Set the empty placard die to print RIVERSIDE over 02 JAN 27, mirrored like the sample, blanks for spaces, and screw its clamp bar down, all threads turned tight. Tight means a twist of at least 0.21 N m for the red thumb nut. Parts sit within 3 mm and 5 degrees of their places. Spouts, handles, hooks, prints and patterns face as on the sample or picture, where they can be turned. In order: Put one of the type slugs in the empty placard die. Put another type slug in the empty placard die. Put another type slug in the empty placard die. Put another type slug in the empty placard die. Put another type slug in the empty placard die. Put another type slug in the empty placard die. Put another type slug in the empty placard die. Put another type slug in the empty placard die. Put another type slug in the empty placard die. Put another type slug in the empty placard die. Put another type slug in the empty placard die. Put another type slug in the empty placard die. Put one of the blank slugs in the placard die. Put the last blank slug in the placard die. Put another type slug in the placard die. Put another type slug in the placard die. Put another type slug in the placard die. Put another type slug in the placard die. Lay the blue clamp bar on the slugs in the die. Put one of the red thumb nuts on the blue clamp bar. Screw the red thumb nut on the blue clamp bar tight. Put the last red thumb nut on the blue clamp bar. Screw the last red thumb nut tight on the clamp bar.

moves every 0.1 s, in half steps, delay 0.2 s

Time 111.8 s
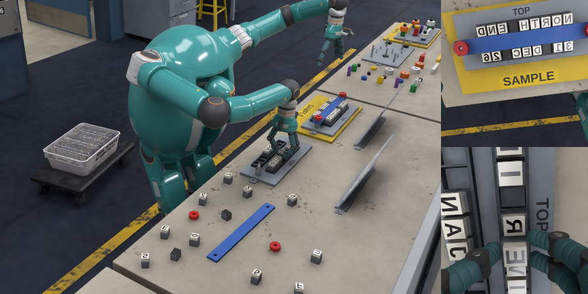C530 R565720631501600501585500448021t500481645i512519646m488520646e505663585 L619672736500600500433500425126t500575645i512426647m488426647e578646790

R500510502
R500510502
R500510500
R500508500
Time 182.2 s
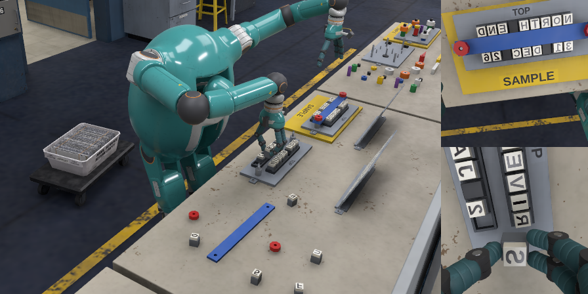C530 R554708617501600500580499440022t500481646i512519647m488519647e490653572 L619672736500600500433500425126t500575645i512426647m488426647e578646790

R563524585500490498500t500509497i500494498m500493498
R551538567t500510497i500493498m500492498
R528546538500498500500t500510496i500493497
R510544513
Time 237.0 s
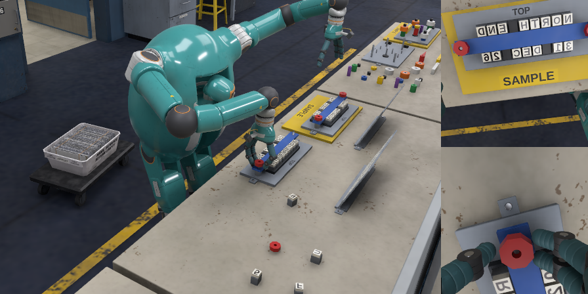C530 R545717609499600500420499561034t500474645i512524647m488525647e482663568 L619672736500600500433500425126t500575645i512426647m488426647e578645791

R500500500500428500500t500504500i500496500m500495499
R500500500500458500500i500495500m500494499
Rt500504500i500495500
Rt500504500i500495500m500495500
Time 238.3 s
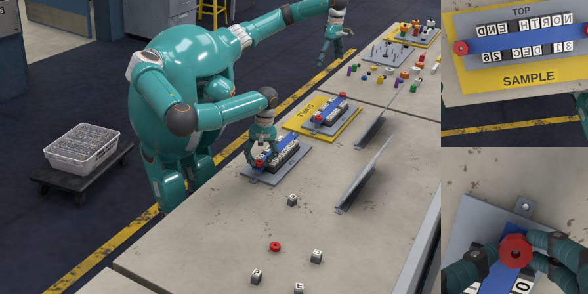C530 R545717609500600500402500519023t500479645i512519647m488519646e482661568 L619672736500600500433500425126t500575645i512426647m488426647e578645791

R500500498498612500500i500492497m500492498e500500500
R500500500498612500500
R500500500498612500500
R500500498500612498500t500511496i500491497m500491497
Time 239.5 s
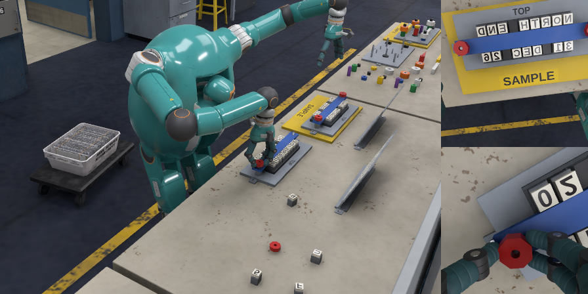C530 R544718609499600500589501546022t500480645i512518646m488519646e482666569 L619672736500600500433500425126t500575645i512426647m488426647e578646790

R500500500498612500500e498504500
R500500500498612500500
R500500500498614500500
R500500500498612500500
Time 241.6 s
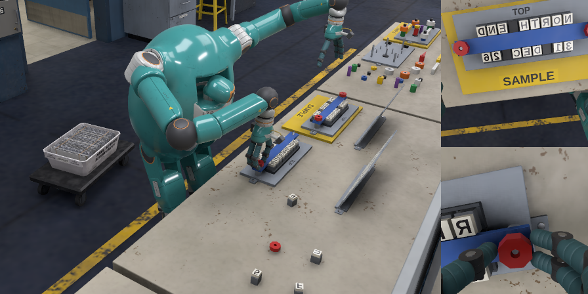C530 R545718609499600501439500421030t500475645i512523646m488523646e482674570 L619672736500600500433500425126t500575645i512426647m488426647e578645790

R498500500502398498500
R498500500502392500500
R500500500502390500500e499482496
R500500498500388500500
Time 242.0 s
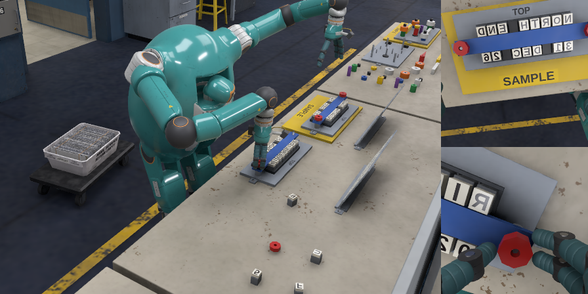C530 R544718609500600501500501400033t500475645i512524646m488524646e482672570 L619672736500600500433500425126t500575645i512426647m488426647e578645790

R500500498500388500500
R500502500502388500500
R500500500502388500500
R500500498502388500500
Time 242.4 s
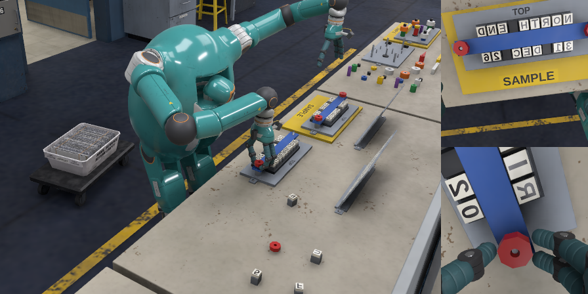C530 R544718609500600501574501433033t500475645i512524646m488524646e482669569 L619672736500600500433500425126t500575645i512426647m488426647e578645790

R500500498502388500500
R500500498502388500500
R500500500502388498500
R500500500502388498500
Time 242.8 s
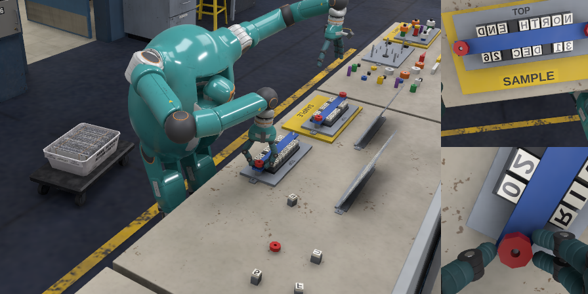C530 R544718609499600501600501509033t500475645i512524646m488524646e481667569 L619672736500600500433500425126t500575645i512426647m488426647e578645790

R500500500502388500500
R502500500500388500500e504484499
R502500500500390500500
R500498500502388500500
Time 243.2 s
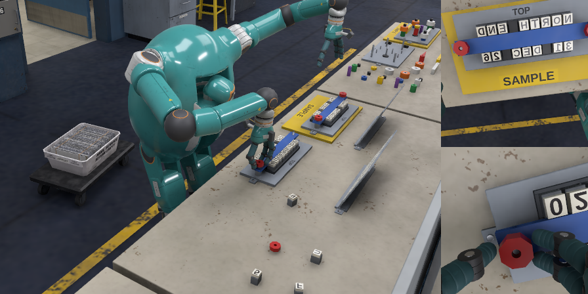C530 R544718609499600502560499580033t500475645i512524646m488524646e481666568 L619672736500600500433500425126t500575645i512426647m488426647e578645790

R500500500502388500500
R502500500502388498500
R502500500502388500500
R500500500502388500500
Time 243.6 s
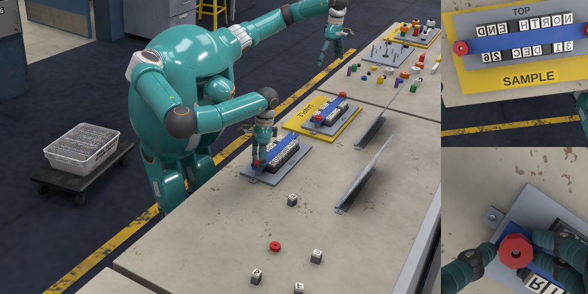C530 R545718609499600501482499598033t500475645i512524646m488524646e482664568 L619672736500600500433500425126t500575645i512426647m488426647e578645790

R500500502500388500500
R500500502500388498500
R500500502502392498500
R500500500502408500500
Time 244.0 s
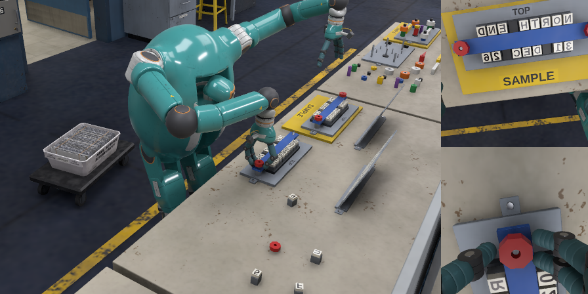C530 R545718609499600501415498552033t500475645i512524646m488524646e482663568 L619672736500600500433500425126t500575645i512426647m488426647e578645790

R500500500500428500500t500503500i500496500m500497500
R500500500500458500500t500504500i500495500m500496500
Rt500504500
Rt500504500i500495500m500496500
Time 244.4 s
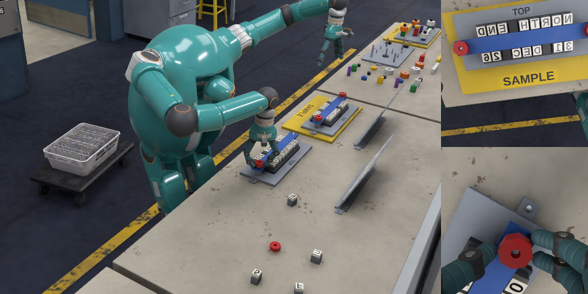C530 R545718609499600500400499493030t500476645i512522646m488523646e482662568 L619672736500600500433500425126t500575645i512426647m488426647e578645790

Rt500499500i500499500m500496500
Ri500501500
Rt500504499i500497499m500499500
R500500500500504500500t500509498i500493498m500496499
R500500500500528500500t500507499i500494499m500497499e500494500
R500500500500556500500t500507498i500494498m500495498
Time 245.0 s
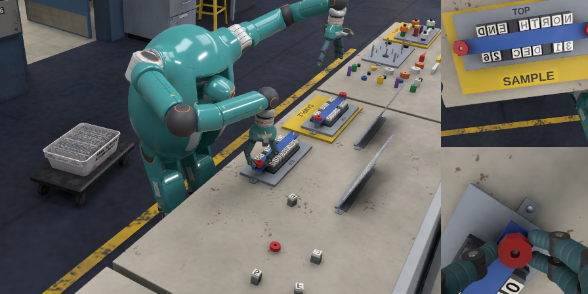C530 R545718609499600501400499491025t500478645i512520647m488520646e482662568 L619672736500600500433500425126t500575645i512426647m488426647e578645790

R500500498498584500500t500508497i500493498m500494498
R500500498498602500500
R500500498498610500500t500509497i500493498
R500500500498612500500i500492498m500494498
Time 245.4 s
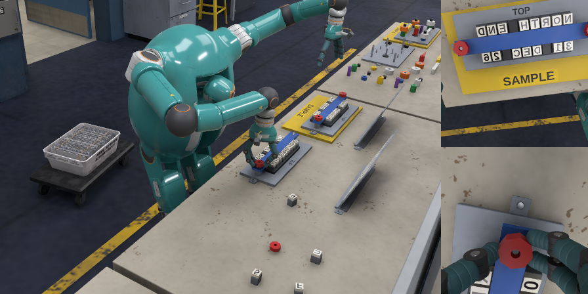C530 R545718609499600501407499537023t500479645i512519647m488519646e482662568 L619672736500600500433500425126t500575645i512426647m488426647e578645791

R500500500498612500500
R500500500498612500500i500492497e500500500
R500500500498612500500t500509497m500493498
R500500500498612500500
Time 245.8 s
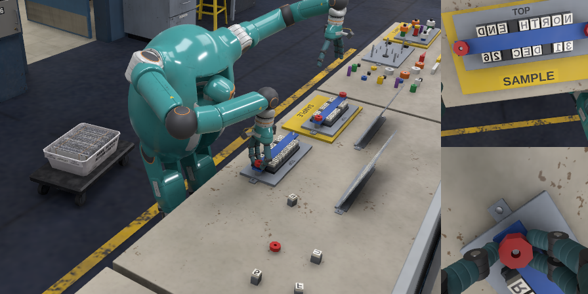C530 R545718609499600501465499594022t500480645i512519647m488519646e482664568 L619672736500600500433500425126t500575645i512426647m488426647e578645791

R500500500498612500500t500510497
R500500500498612500500i500491498
R500500500498612500500t500510496i500491497
R500500500498614500500t500511496
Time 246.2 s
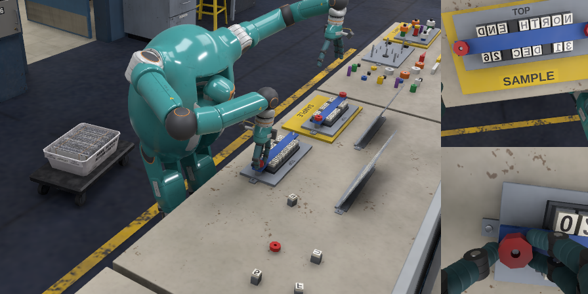C530 R544718609499600501545500589022t500480645i512519646m488519646e482665569 L619672736500600500433500425126t500575645i512426647m488426647e578645791

R500500500498612500500e500502500
R500500500498610500500m500493498
R500500500498612500500
R500500500498614500500t500512495i500491497m500492497
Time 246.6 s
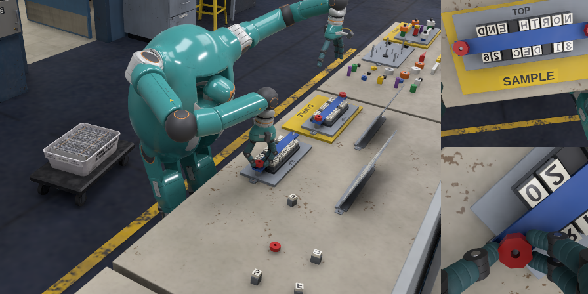C530 R544718609499600501596501526022t500480645i512519646m488519646e482667569 L619672736500600500433500425126t500575645i512426647m488426647e578645791

R500500500498612500500
R500500500498610500500
R500500500498612500500e502506502
R500500500498614500500
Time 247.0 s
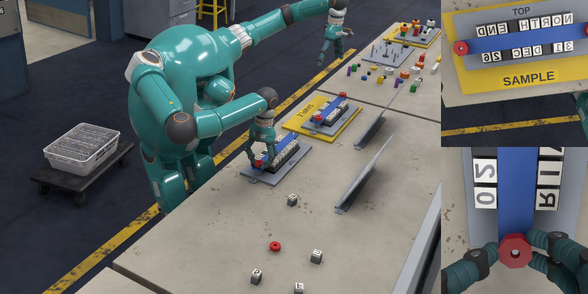C530 R544718609499600501584501446022t500479645i512519646m488518646e482669569 L619672736500600500433500425126t500575645i512426647m488426647e578645791

R500500500498612500500
R500500500498612500500
R500500500500612500500
R500500500500608500500e500508502
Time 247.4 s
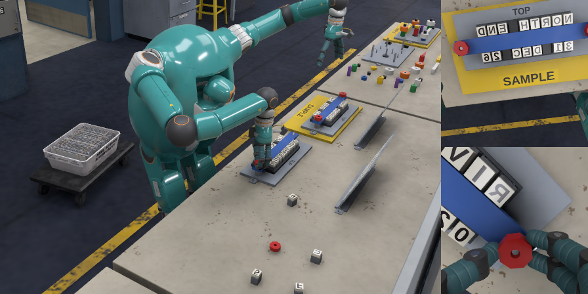C530 R545718609499600500516501401022t500480645i512519646m488518646e482671570 L619672736500600500433500425126t500575645i512426647m488426647e578645790

R500500500498592500500
R500500500498572500500t500509497i500493498m500494498
R500500500500542500500t500503499i500498499m500498499
Rt500499500i500501500m500501500
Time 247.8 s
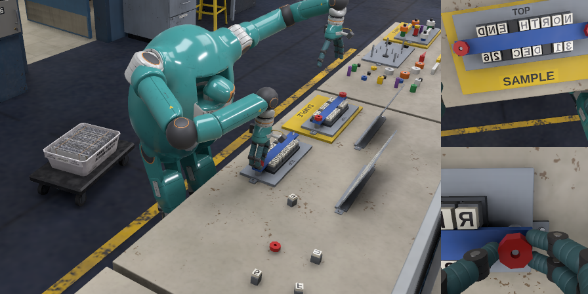C530 R545718609499600500446500416022t500480645i512519646m488518646e482673570 L619672736500600500433500425126t500575645i512426647m488426647e578645790

R500500500500502500500t500498500i500502500m500502500
Rt500497500i500503500m500503500
hold
hold
R500500500500472500500i500502500m500502500
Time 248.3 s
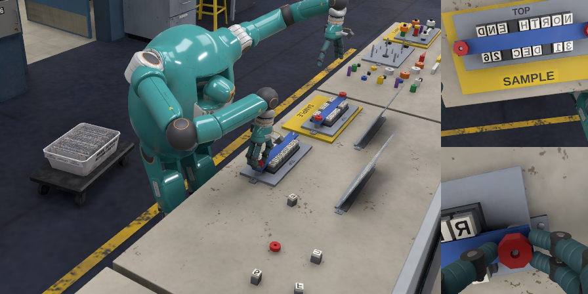C530 R545718609499600501436500423028t500476645i512521646m488521646e482674570 L619672736500600500433500425126t500575645i512426647m488426647e578645790

R500500500500442500500t500499500i500502500
R500498500502416500500
R498500500502398500500m500501500
R498500500502390500500
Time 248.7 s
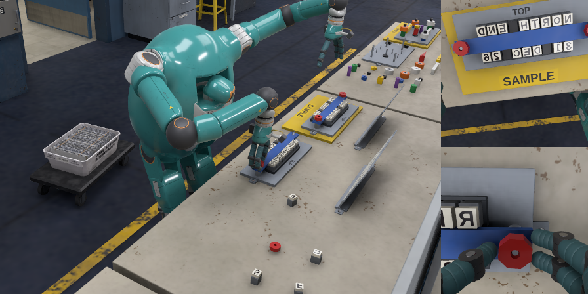C530 R545718609499600500461500408031t500475645i512524646m488523646e482673570 L619672736500600500433500425126t500575645i512426647m488426647e578645790

R500500500502390500500
R500500498500388500500
R500500498500388500500
R500500500502388500500
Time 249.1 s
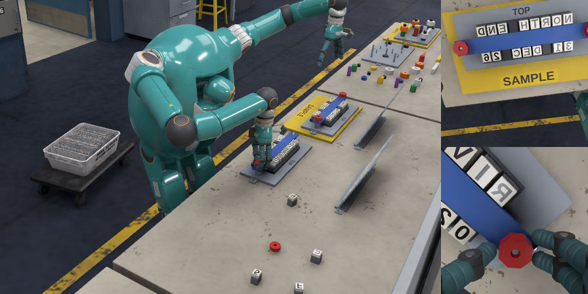C530 R545718609499600501539501408032t500475645i512524646m488524646e482671570 L619672736500600500433500425126t500575645i512426647m488426647e578645790

R500500500502388500500e497484496
R498500500502388500500
R500498498502388500500
R500502498502388500500
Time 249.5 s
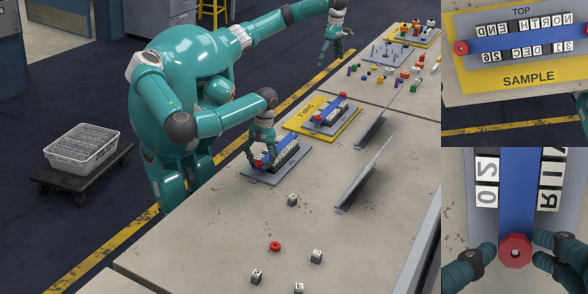C530 R544718609499600500595501468032t500475645i512524646m488524646e482668569 L619672736500600500433500425126t500575645i512426647m488426647e578645790

R500500498502388500500
R500500500500388500500
R502500500500388500500
R502500500502388500500
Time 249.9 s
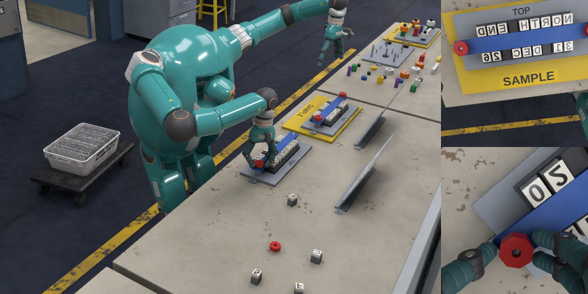C530 R544718609499600501588500548032t500475645i512524646m488524646e481666568 L619672736500600500433500425126t500575645i512426647m488426647e578645790

R500500500502388500500
R500500500502388500500
R500500500502388500500
R502500500502388500500e502486500
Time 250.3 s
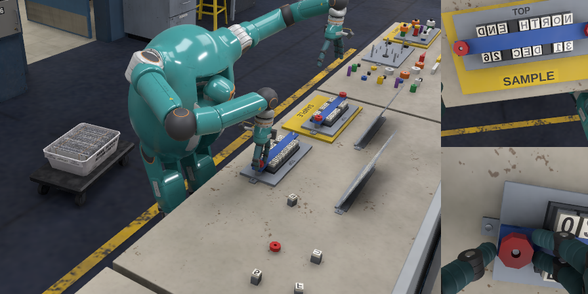C530 R544718609500600501523499597032t500475645i512524646m488524646e482665568 L619672736500600500433500425126t500575645i512426647m488426647e578645790

R502500500500388500500
R500498500500390500500
R500500502502390500500
R500500500502388500500
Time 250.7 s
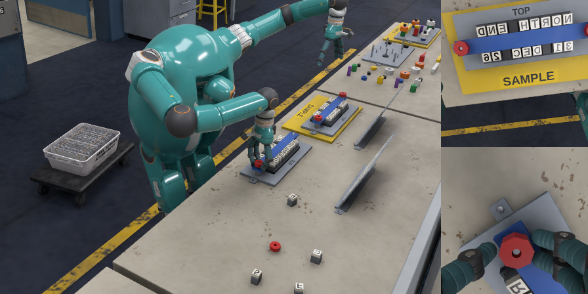C530 R545718609499600501443499582032t500475645i512524646m488524646e482663568 L619672736500600500433500425126t500575645i512426647m488426647e578645791

R500500500502390500500
R500500502502406500500
R500500502502428500500t500503500i500496500m500497500
R500500500500458500500t500504500
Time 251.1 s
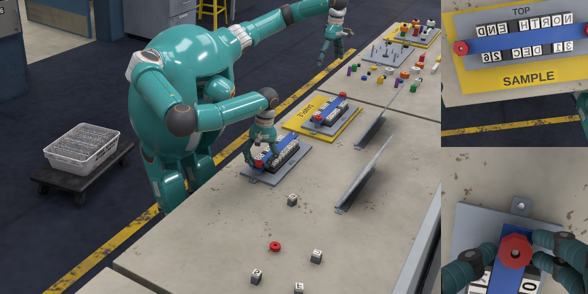C530 R545718609499600501401499516032t500475645i512524646m488524646e482662568 L619672736500600500433500425126t500575645i512426647m488426647e578645791

Rt500504500i500496500m500496500
Rt500504500i500495500m500496500
Rt500499500
Rt500501500i500499500m500501501
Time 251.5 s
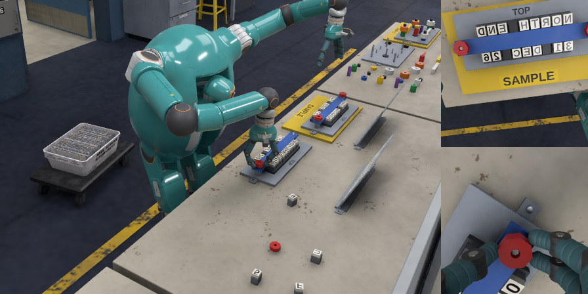C530 R545718609499600501400499490025t500478645i512520647m488520646e482661568 L619672736500600500433500425126t500575645i512426647m488426647e578645791

Rt500510497i500493498m500494499
R502500500500504500500t500519493i500487495m500487496
R500500500500526500500t500517494i500488496m500489496
R500500500500552500500t500517493i500486495m500488495
R500500500498578498500t500518493m500487495
R500500500498596500500t500518492e498498498
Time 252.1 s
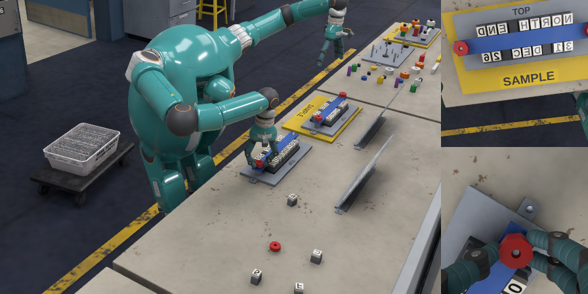C530 R545718609499600501400499498022t500480645i512519646m488519646e482662568 L619672736500600500433500425126t500575645i512426647m488426647e578645791

R500500500498602500500i500485494
R500500500498604500500t500519492m500487495
R498500500498604500500i500484494m500486495
R498500500498604500500t500520492
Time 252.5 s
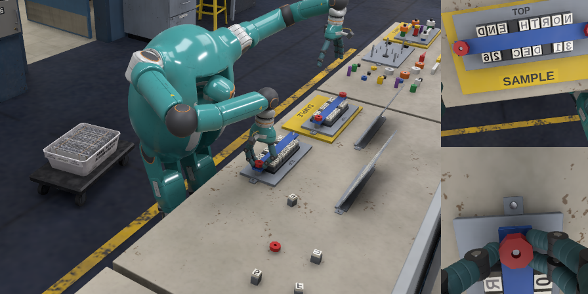C530 R545718609499600500420499560021t500481645i512519646m488519646e482662568 L619672736500600500433500425126t500575645i512426647m488426647e578645791

R500500500498606500500t500520491
R500500500498606500500t500521491i500483494m500485495
R500500500498604500500i500483493m500485494e500502500
R500500500498604500500t500522490m500484494
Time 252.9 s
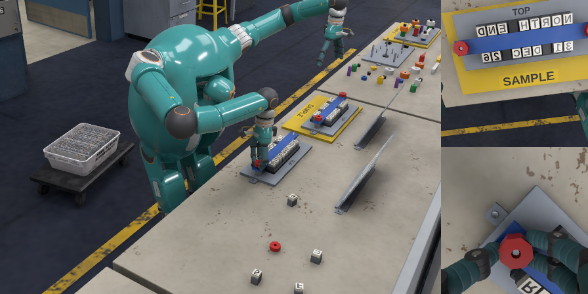C530 R545718609499600500485499599021t500481645i512518646m488518646e482664568 L619672736500600500433500425126t500575645i512426647m488426647e578645791

R500500500498606500500i500482493
R500500500498606500500
R500500500496604501500t500523489m500484494
R500500500496602501500i500481493m500483494
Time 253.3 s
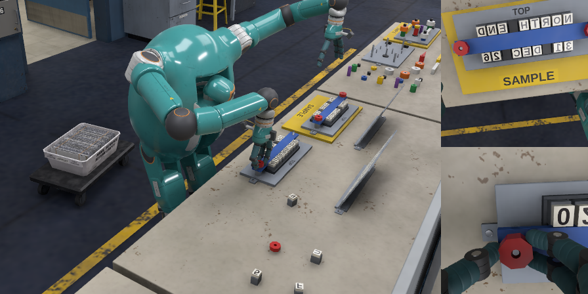C530 R544718609499600501559500581021t500480645i512518646m488518646e482665568 L619672736500600500433500425126t500575645i512426647m488426647e578645791

R500500500498588500500t500524488i500481492m500483493
R500500500500572500500e500500500
R500500500498560500500
R500500500498556500500
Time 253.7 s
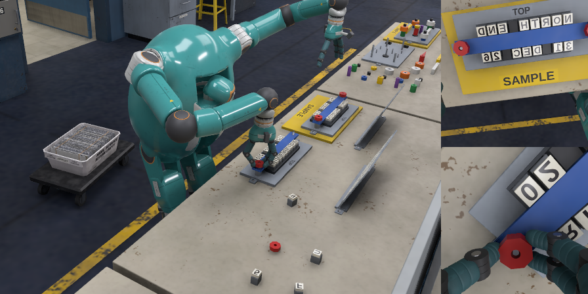C530 R544718609499600500598501521021t500481645i512518646m488518646e482667569 L619672736500600500433500425126t500575645i512426647m488426647e578645791

R500500500500554502500
R500500500500554502500
R500500500498554500500
R500498500498552500500
